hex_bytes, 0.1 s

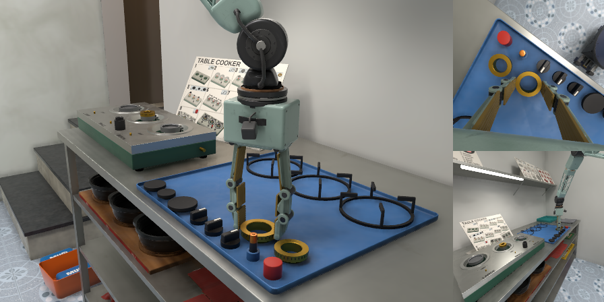R 65 389 769, 0 100 0, -88 0 48, 73. Base. Camera 427, 0 30 95, 100 0 0

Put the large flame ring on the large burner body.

7FD80277E800800800A41800800800
